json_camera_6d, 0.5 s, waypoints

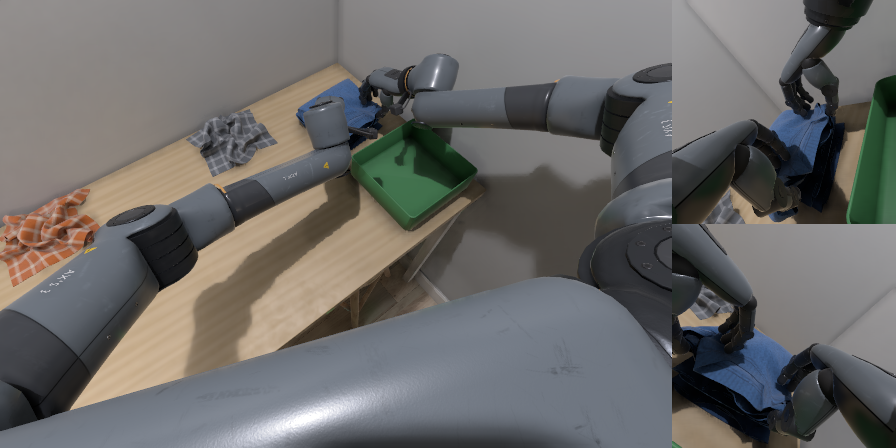R 97 -308 802, -13 28 95, -61 -78 14, 37, tips 17 20 123, 26 73 125, 6 74 125, -15 73 121. L -2 -235 771, 0 25 97, 1 97 -25, 36, tips 17 -21 123, 26 -74 124, 6 -74 125, -15 -73 121. Base. Camera 660, 0 -46 -89
{"right": {"position": [0.097, -0.308, 0.802], "rotation": [-0.783, 0.561, -0.270, -0.609, -0.780, 0.144], "gripper": 0.037, "thumb": [0.017, 0.020, 0.123], "index": [0.026, 0.073, 0.125], "middle": [0.006, 0.074, 0.125], "ring": [-0.015, 0.073, 0.121]}, "left": {"position": [-0.002, -0.235, 0.771], "rotation": [1.000, -0.010, 0.005, 0.011, 0.969, -0.247], "gripper": 0.036, "thumb": [0.017, -0.021, 0.123], "index": [0.026, -0.074, 0.124], "middle": [0.006, -0.074, 0.125], "ring": [-0.015, -0.073, 0.121]}, "base": [0.000, 0.000, 0.000]}

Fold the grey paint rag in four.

{"right": {"position": [0.102, -0.303, 0.797], "rotation": [-0.783, 0.561, -0.270, -0.609, -0.780, 0.144], "gripper": 0.037, "thumb": [0.017, 0.020, 0.124], "index": [0.026, 0.073, 0.125], "middle": [0.006, 0.074, 0.125], "ring": [-0.014, 0.073, 0.121]}, "left": {"position": [-0.002, -0.229, 0.766], "rotation": [1.000, -0.010, 0.004, 0.011, 0.969, -0.247], "gripper": 0.036, "thumb": [0.017, -0.020, 0.123], "index": [0.026, -0.073, 0.124], "middle": [0.006, -0.073, 0.125], "ring": [-0.015, -0.073, 0.121]}, "base": [0.000, 0.000, 0.001]}
